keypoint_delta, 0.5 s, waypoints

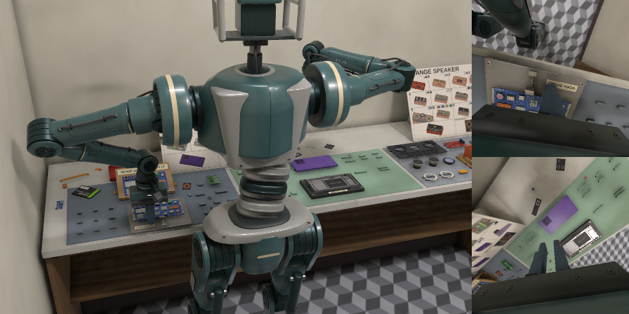R 264 712 1671, -1 100 1, 97 1 -24, 15. L -259 931 1292, 0 100 0, -96 0 -28, 0. Base. Camera 953, 0 48 88, 100 -1 0

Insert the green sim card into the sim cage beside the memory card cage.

R500500500 L497500510 B500500500
